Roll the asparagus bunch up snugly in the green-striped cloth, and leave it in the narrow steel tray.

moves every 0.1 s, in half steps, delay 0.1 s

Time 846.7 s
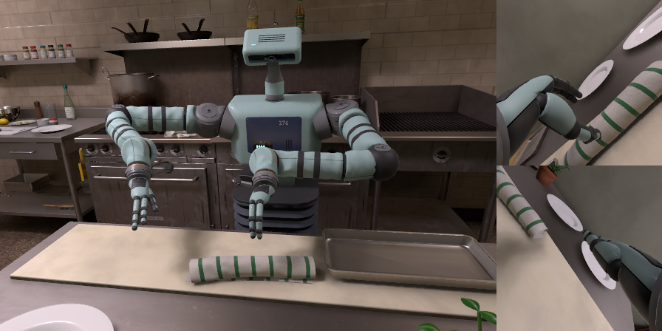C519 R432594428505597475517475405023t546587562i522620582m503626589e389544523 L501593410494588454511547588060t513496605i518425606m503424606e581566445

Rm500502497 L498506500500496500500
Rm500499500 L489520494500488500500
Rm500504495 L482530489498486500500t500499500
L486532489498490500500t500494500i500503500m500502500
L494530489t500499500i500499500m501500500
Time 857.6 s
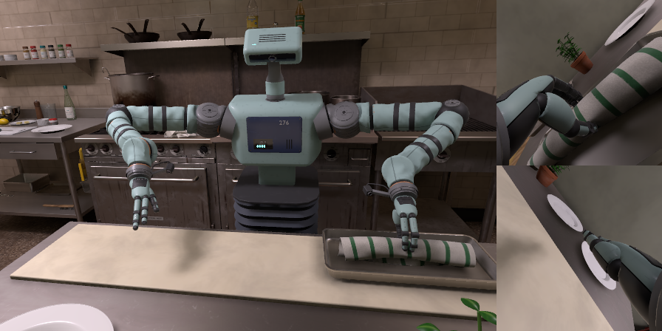C519 R433594428504597475517475405023t546587562i522620582m503626589e389544523 L585604410492591460516541590035t512487605i518440606m503439606e648546489

Rm500503496 L505504526541500492500
Rm500503496 L504500522543500492500
L503496516543500492500
L503498514543500492500
L502502512545500491500
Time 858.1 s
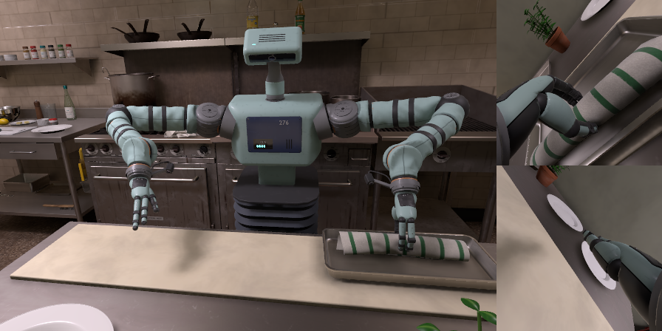C519 R433594428504597475517475405023t546587562i522620582m503626589e389544523 L586606417499600497517503598036t512487605i518440606m503439606e646541486

L501502504545500491500
Rm500499500 L498504500543500492500e468504449
Rm500503496 L498506498543500490500
L500506498539500490500t502473493
L500504500522500496500t502480497i499510498m500506498
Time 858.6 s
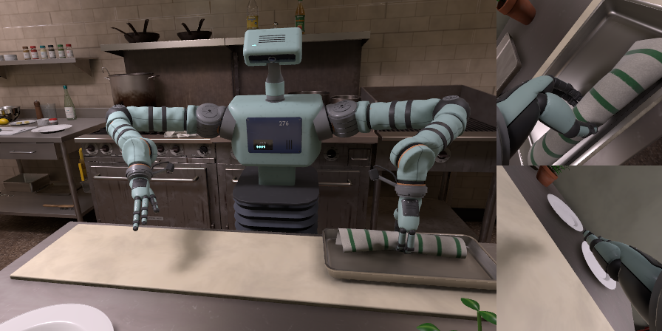C519 R433594428504597475517475405023t546587562i522620582m503624591e389545523 L586607418507592539516461591036t512488605i518440606m503439606e639542474

L500500502506498499500t501495499i500496500m500495499
Rm500499500 L503498504t500506500i500487500m500488499
Rm500502497 L503496504t500508500i500486500m500488499
Rm500499500 Lt500510500i500488499m500491499
Rm500504495 L500492500t500505500i500495500m500497500
